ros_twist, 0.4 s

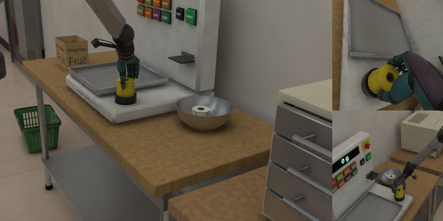R 530 -326 998, 0 0 -100, 98 18 0, 62, tips 14 13 124, 20 90 127, 3 89 125, -12 86 121, -28 89 109. Camera -848 -797 1474, 90 20 -38, 23 -97 2

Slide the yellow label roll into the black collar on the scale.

twist: {linear: {x: 0.000, y: -0.002, z: -0.041}, angular: {x: -0.02, y: 0.01, z: 0.00}}
gripper: {position: 0.047}
thumb: {thumb_x: 0.000, thumb_y: 0.000, thumb_z: 0.000}
index: {index_x: 0.000, index_y: 0.000, index_z: 0.000}
middle: {middle_x: 0.000, middle_y: 0.000, middle_z: 0.000}
ring: {ring_x: 0.000, ring_y: 0.000, ring_z: 0.000}
little: {little_x: 0.000, little_y: 0.000, little_z: 0.000}
